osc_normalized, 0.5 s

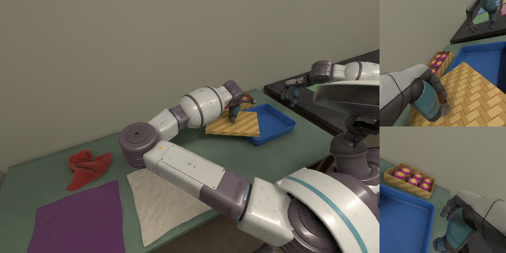R 647 -396 161, 0 0 -100, 97 -26 0, 61, tips 21 17 154, 30 98 155, 5 98 155. L 677 -26 146, -1 0 -100, -78 62 1, 14, tips 22 -37 152, 30 -72 154, 5 -73 154. Base. Camera 47 497 773, 70 -29 -65, -42 -90 -5

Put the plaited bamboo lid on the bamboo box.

[0.000, 0.000, 0.000, 0.000, 0.000, 0.000, -0.02, 0.000, 0.000, 0.000, 0.000, 0.000, 0.000, 0.000, 0.000, 0.000, 0.405, -0.295, -0.002, 0.007, 0.001, 0.410, 1.00, -0.009, 0.002, -0.004, 0.000, 0.000, 0.000, 0.000, 0.000, 0.000, 0.000, 0.000, 0.000]
